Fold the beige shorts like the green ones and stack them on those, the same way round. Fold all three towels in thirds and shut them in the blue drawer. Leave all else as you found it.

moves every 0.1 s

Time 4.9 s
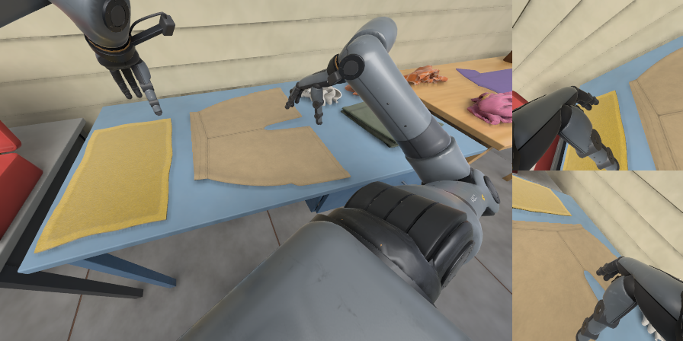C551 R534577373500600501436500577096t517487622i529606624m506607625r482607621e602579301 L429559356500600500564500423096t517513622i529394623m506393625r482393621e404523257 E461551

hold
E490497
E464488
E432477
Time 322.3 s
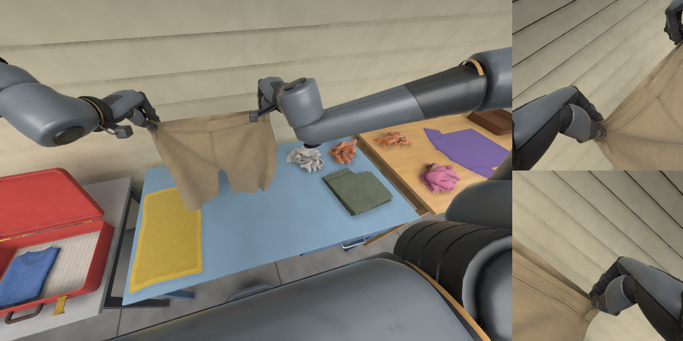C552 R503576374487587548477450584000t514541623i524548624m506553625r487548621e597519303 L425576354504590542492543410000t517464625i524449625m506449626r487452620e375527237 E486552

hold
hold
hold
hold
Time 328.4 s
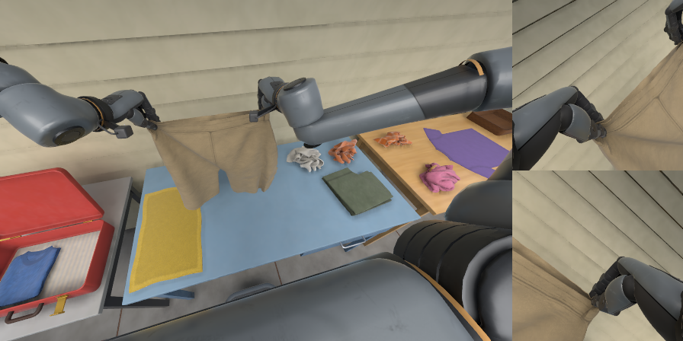C552 R503576374487587548477450584000t514541623i524548624m506553625r487548621e597519303 L425576353504591542492542410000t517464625i524449625m506449626r487452620e375527236 E486552

B473500500
B459500499
B451500499
B450500499
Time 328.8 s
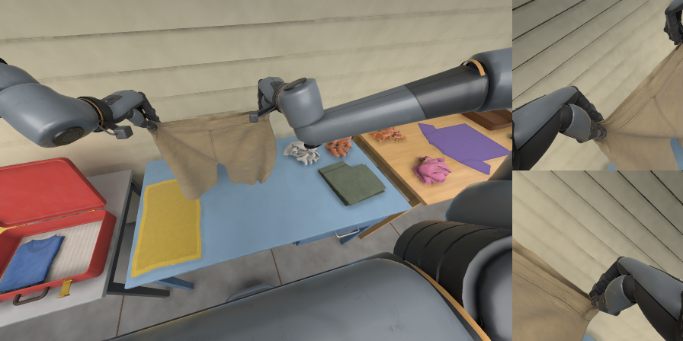C552 R503577374487587547477451584000t514541623i524548624m506553625r487548621e597519303 L425577353504591542492542410000t517464625i524449625m506449626r487452620e375527237 E486552

B455500500
B467500500
B484500500
hold
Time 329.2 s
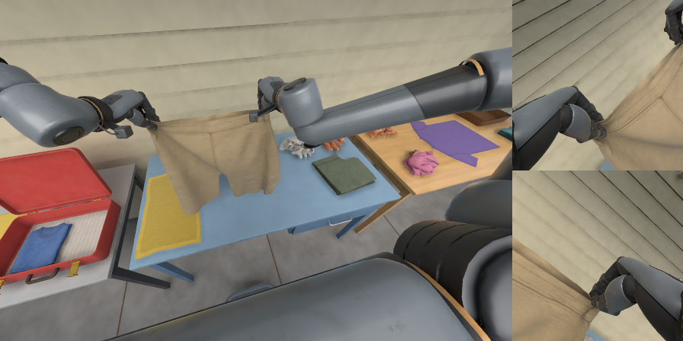C551 R502575375487586549478449583000t514541623i524548624m506553625r487548621e596519307 L425575354504590543492544410000t517464625i524449625m506449626r487452620e374528240 E486552

hold
hold
hold
hold
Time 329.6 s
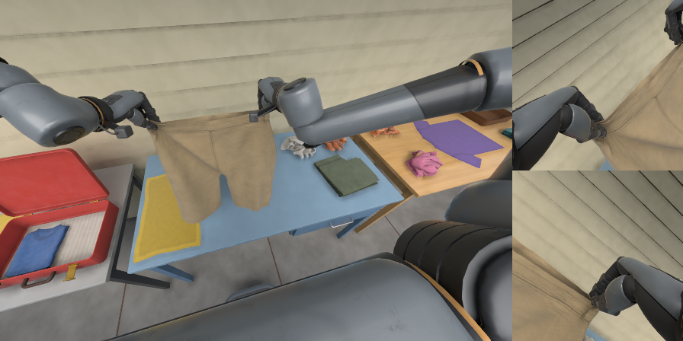C552 R503577374487587548477451584000t514541623i524548624m506553625r487548621e597519301 L425577353504591542492542410000t517464625i524449625m506449626r487452620e375527235 E486552

hold
hold
hold
hold
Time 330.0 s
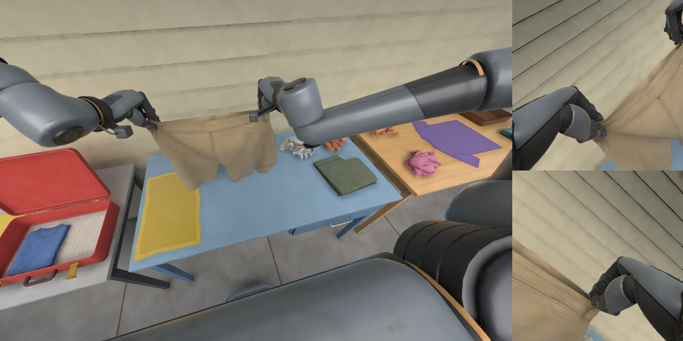C552 R503576374487587548477450584000t514541623i524548624m506553625r487548621e597519303 L425576354504590542492543410000t517464625i524449625m506449626r487452620e375527237 E486552

hold
R501498497
hold
hold
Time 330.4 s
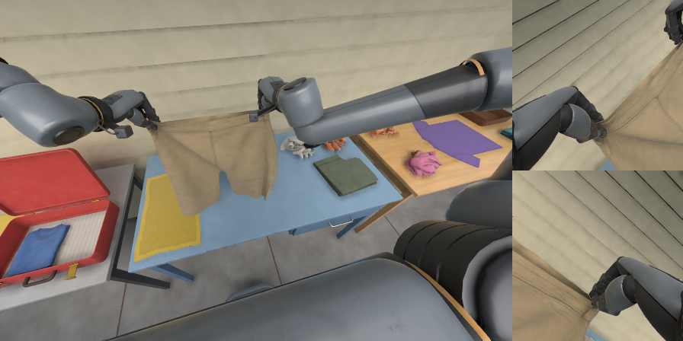C552 R503576374487587548477450584000t514541623i524548624m506553625r487548621e597519303 L425576354504590542492543410000t517464625i524449625m506449626r487452620e375527237 E486552

hold
hold
hold
hold
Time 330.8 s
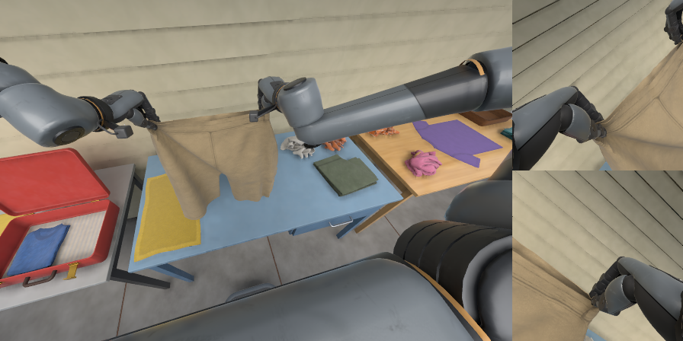C552 R503576374487587548477450584000t514541623i524548624m506553625r487548621e597519302 L425576353504591542492542410000t517464625i524449625m506449626r487452620e375527236 E486552

hold
hold
hold
hold
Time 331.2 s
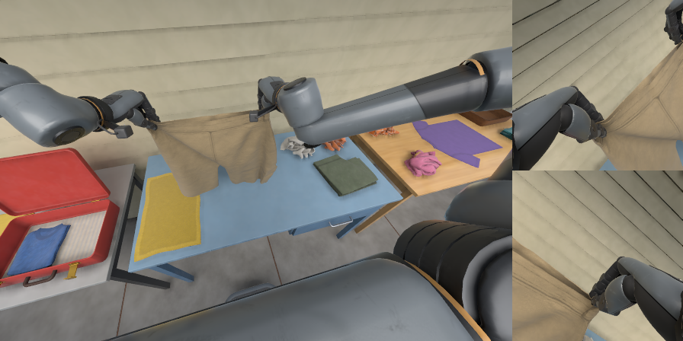C552 R503576374487587548477450584000t514541623i524548624m506553625r487548621e597519303 L425576354504590542492543410000t517464625i524449625m506449626r487452620e375527237 E486552

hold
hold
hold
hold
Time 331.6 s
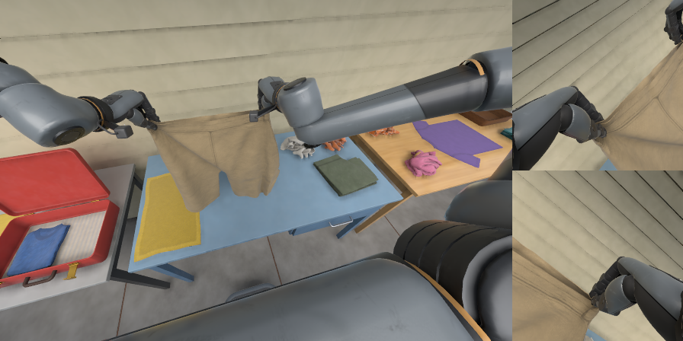C552 R503576374487587548477450584000t514541623i524548624m506553625r487548621e597519303 L425576353504591542492543410000t517464625i524449625m506449626r487452620e375527236 E486552

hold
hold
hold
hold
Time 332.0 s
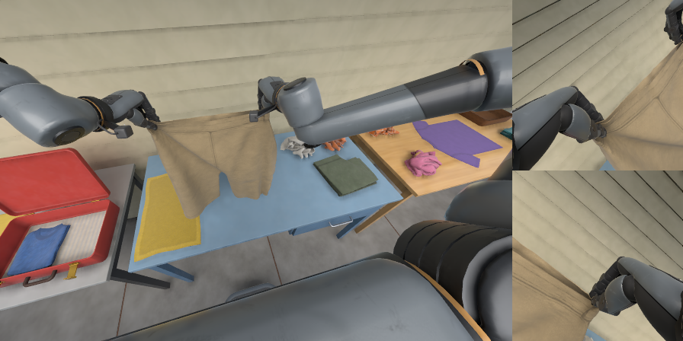C552 R503576374487587548477450584000t514541623i524548624m506553625r487548621e597519303 L425576354504590542492543410000t517464625i524449625m506449626r487452620e375527237 E486552

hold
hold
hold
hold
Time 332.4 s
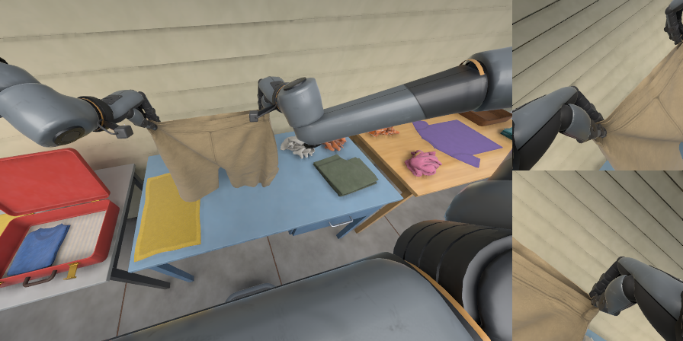C552 R503576374487587548477450584000t514541623i524548624m506553625r487548621e597519303 L425576354504590542492543410000t517464625i524449625m506449626r487452620e375527237 E486552

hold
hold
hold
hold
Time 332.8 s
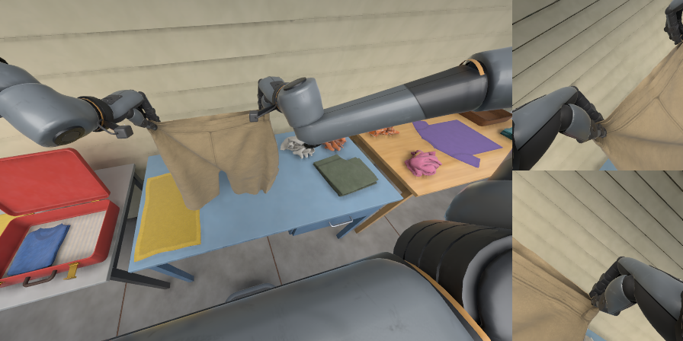C552 R503576374487587548477450584000t514541623i524548624m506553625r487548621e597519303 L425576354504590542492543410000t517464625i524449625m506449626r487452620e375527237 E486552

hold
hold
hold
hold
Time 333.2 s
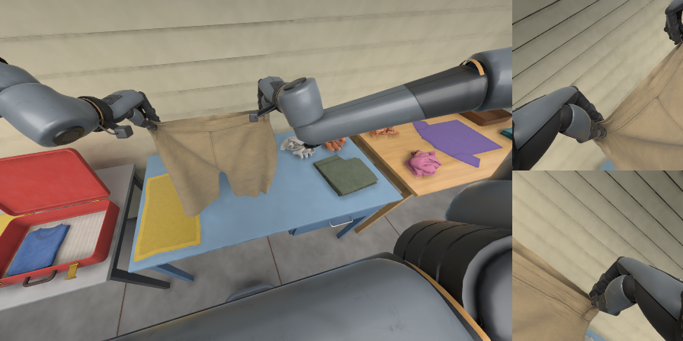C552 R503576374487587548477450584000t514541623i524548624m506553625r487548621e597519303 L425576354504590542492543410000t517464625i524449625m506449626r487452620e375527237 E486552

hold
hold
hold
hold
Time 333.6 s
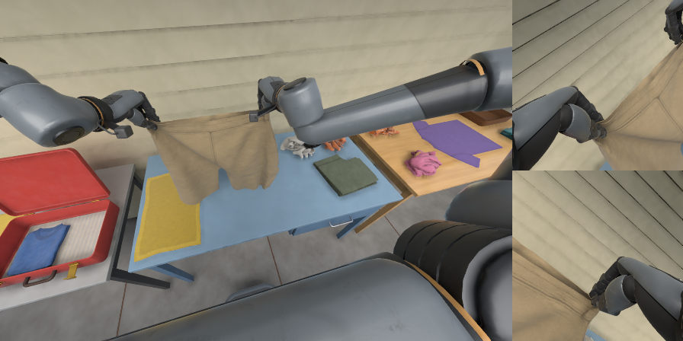C552 R503576374487587548477450584000t514541623i524548624m506553625r487548621e597519303 L425576354504590542492543410000t517464625i524449625m506449626r487452620e375527237 E486552

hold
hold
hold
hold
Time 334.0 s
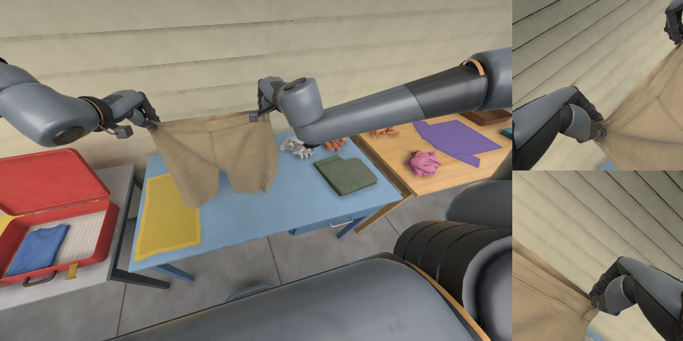C552 R503576374487587548477450584000t514541623i524548624m506553625r487548621e597519303 L425576354504590542492543410000t517464625i524449625m506449626r487452620e375527237 E486552

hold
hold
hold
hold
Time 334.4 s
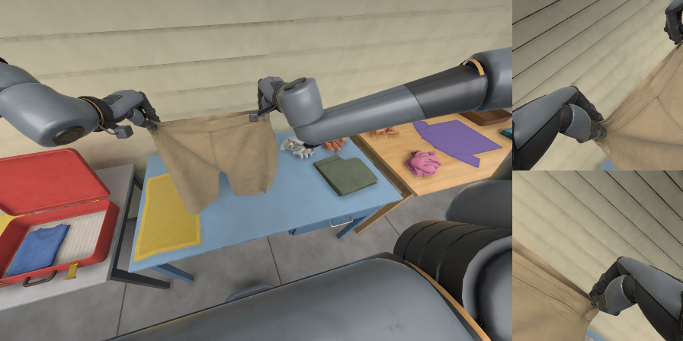C552 R503576374487587548477450584000t514541623i524548624m506553625r487548621e597519303 L425576354504590542492543410000t517464625i524449625m506449626r487452620e375527237 E486552

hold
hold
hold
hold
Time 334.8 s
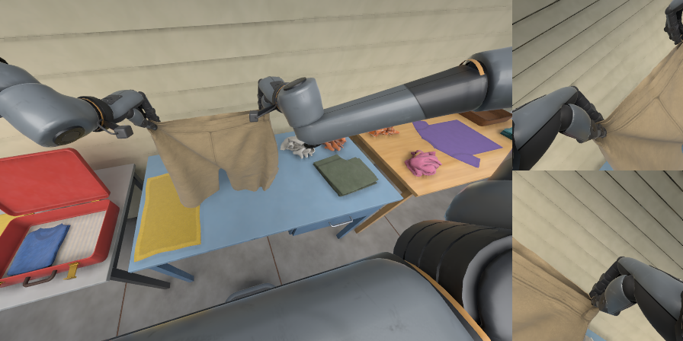C552 R503576374487587548477450584000t514541623i524548624m506553625r487548621e597519303 L425576354504590542492543410000t517464625i524449625m506449626r487452620e375527237 E486552

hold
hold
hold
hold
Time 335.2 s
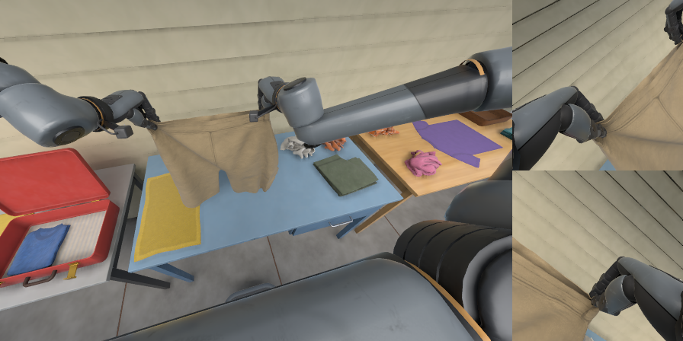C552 R503576374487587548477450584000t514541623i524548624m506553625r487548621e597519303 L425576354504590542492543410000t517464625i524449625m506449626r487452620e375527237 E486552

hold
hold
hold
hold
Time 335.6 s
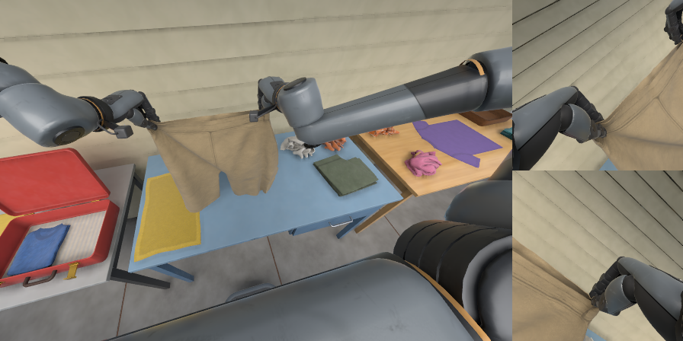C552 R503576374487587548477450584000t514541623i524548624m506553625r487548621e597519303 L425576354504590542492543410000t517464625i524449625m506449626r487452620e375527237 E486552

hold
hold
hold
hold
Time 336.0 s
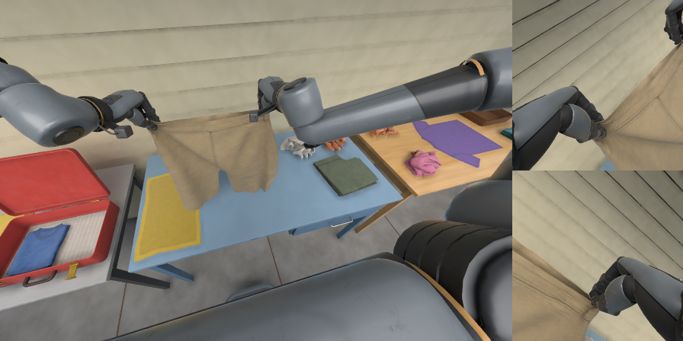C552 R503576374487587548477450584000t514541623i524548624m506553625r487548621e597519303 L425576354504590542492543410000t517464625i524449625m506449626r487452620e375527237 E486552

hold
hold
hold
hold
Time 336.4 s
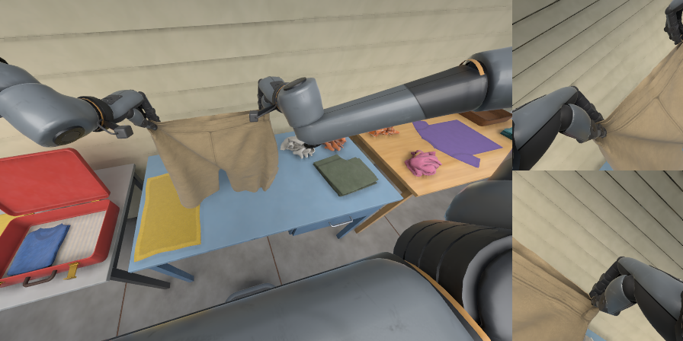C552 R503576374487587548477450584000t514541623i524548624m506553625r487548621e597519303 L425576354504590542492543410000t517464625i524449625m506449626r487452620e375527237 E486552

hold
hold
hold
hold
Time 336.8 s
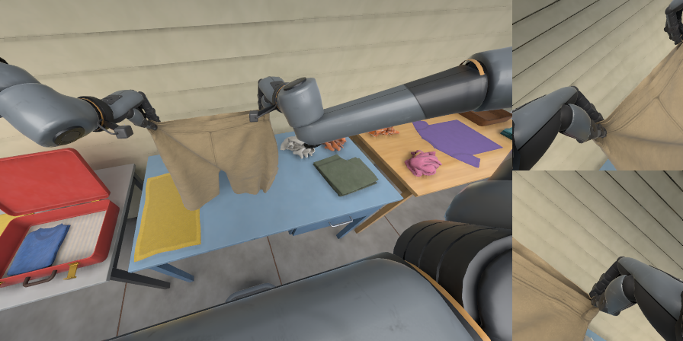C552 R503576374487587548477450584000t514541623i524548624m506553625r487548621e597519303 L425576354504590542492543410000t517464625i524449625m506449626r487452620e375527237 E486552

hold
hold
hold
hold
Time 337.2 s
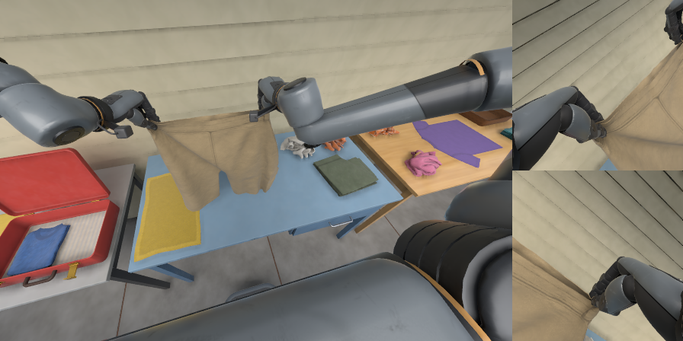C552 R503576374487587548477450584000t514541623i524548624m506553625r487548621e597519303 L425576354504590542492543410000t517464625i524449625m506449626r487452620e375527237 E486552

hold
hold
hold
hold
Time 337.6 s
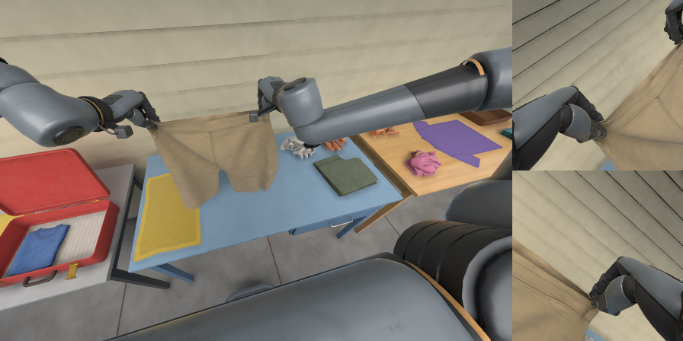C552 R503576374487587548477450584000t514541623i524548624m506553625r487548621e597519303 L425576354504590542492543410000t517464625i524449625m506449626r487452620e375527237 E486552

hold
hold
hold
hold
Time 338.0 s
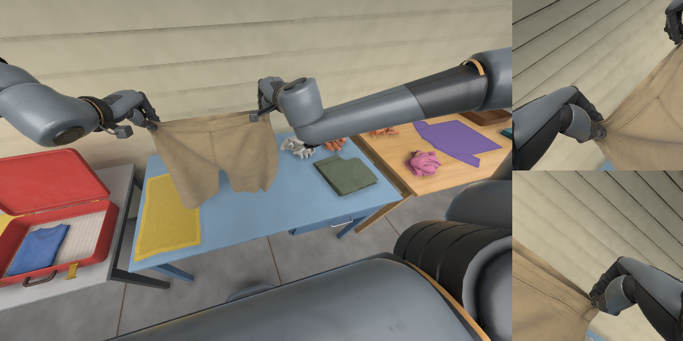C552 R503576374487587548477450584000t514541623i524548624m506553625r487548621e597519303 L425576354504590542492543410000t517464625i524449625m506449626r487452620e375527237 E486552

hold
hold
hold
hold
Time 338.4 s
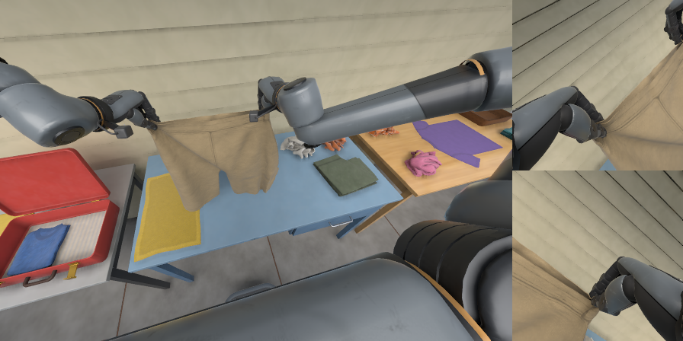C552 R503576374487587548477450584000t514541623i524548624m506553625r487548621e597519303 L425576354504590542492543410000t517464625i524449625m506449626r487452620e375527237 E486552

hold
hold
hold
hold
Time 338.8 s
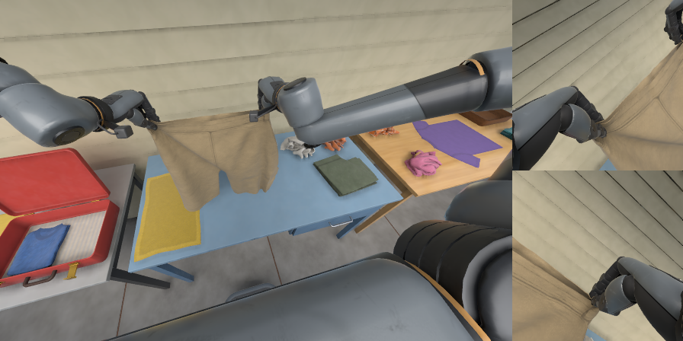C552 R503576374487587548477450584000t514541623i524548624m506553625r487548621e597519303 L425576354504590542492543410000t517464625i524449625m506449626r487452620e375527237 E486552

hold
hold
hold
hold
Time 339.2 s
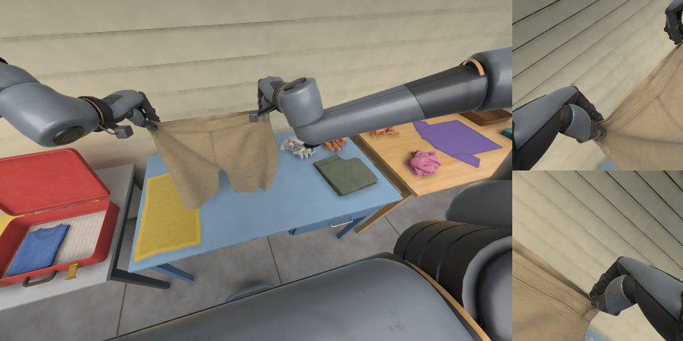C552 R503576374487587548477450584000t514541623i524548624m506553625r487548621e597519303 L425576354504590542492543410000t517464625i524449625m506449626r487452620e375527237 E486552

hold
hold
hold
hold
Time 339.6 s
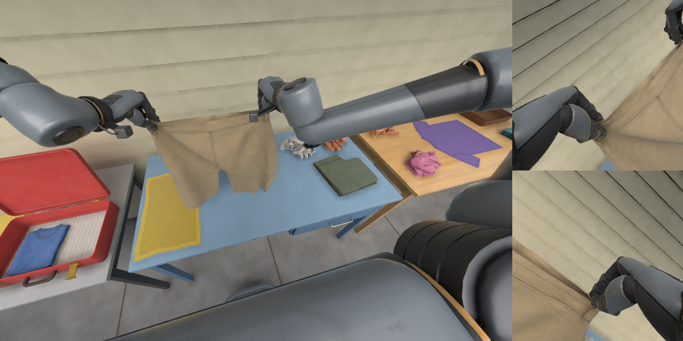C552 R503576374487587548477450584000t514541623i524548624m506553625r487548621e597519303 L425576354504590542492543410000t517464625i524449625m506449626r487452620e375527237 E486552

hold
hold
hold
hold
